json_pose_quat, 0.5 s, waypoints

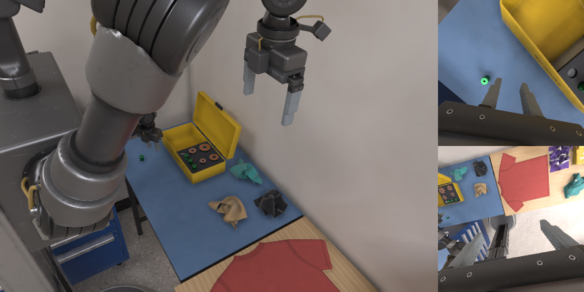R 446 -281 741, 0 0 -100, 0 -100 0, 110. L 439 439 93, 14 9 -99, 56 -83 1, 37. Base. Camera 88 -672 1072, 41 64 -65, 85 -52 3
{"right": {"position": [0.446, -0.281, 0.741], "rotation": [0.000, -1.000, 0.000, 0.000], "gripper": 0.110}, "left": {"position": [0.439, 0.439, 0.093], "rotation": [0.021, -0.953, -0.292, -0.078], "gripper": 0.037}, "base": [0.000, 0.000, 0.000]}

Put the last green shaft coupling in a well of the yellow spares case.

{"left": {"position": [0.389, 0.476, 0.048], "rotation": [0.001, -0.926, -0.378, -0.001]}, "base": [0.000, 0.000, -0.001]}
